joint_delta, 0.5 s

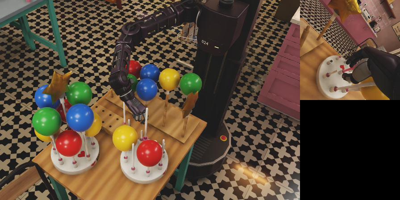R joints 80 33 -92 63 126 -57 -77, 584 -91 194, 11 10 -99, 0 100 10, 24, tips 13 21 104, 20 58 105, 5 57 105, -8 33 55, -18 33 50. Torso joints 690. Base. Camera 1254 356 1204, -58 -35 -74, -55 83 4

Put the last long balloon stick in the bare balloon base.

R569670526647493435522501t500500500i500500500m500500500r500500499l500501499 B500500500
